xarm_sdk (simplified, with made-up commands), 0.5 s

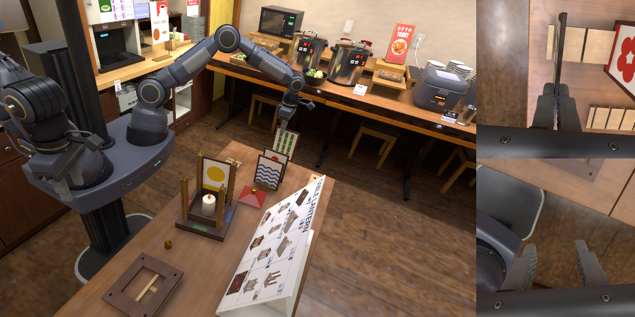R 240 -281 312, 0 0 -100, 45 -89 0, 42. L 523 493 193, 0 -3 -100, 1 -100 3, 4. Base. Camera 733 -510 772, -30 74 -61, 89 45 11
right.set_servo_cartesian([240.4, -280.9, 312.4, -179.8, 0.1, 26.8])
right.set_gripper_position(326)
left.set_servo_cartesian([523.2, 492.9, 192.6, 178.4, 0.2, 0.5])
left.set_gripper_position(27)
base.move(0.0, 0.0, 0.0)

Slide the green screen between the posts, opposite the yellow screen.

right.set_servo_cartesian([240.4, -281.3, 312.3, -179.7, 0.1, 26.8])
left.set_servo_cartesian([511.4, 428.3, 297.9, 178.8, -0.1, 2.6])
left.set_gripper_position(46)
base.move(0.0, 0.2, 0.0)
